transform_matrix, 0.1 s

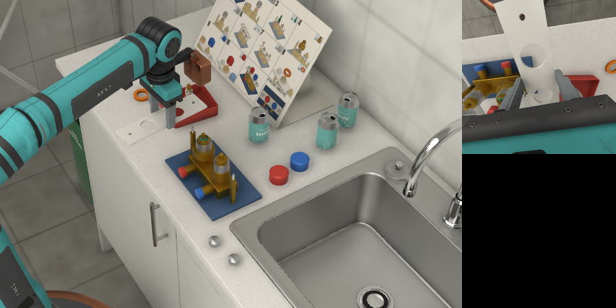R 397 302 136, 0 1 -100, -48 88 1, 57. Camera 318 -1035 1335, 13 70 -71, 99 -17 2
matrix: -0.878 -0.479 -0.001 0.397 -0.478 0.878 0.007 0.302 -0.002 0.007 -1.000 0.136; gripper: 0.057

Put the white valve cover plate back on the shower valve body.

matrix: -0.565 -0.825 0.000 0.427 -0.825 0.565 -0.001 0.264 0.001 -0.001 -1.000 0.157; gripper: 0.045
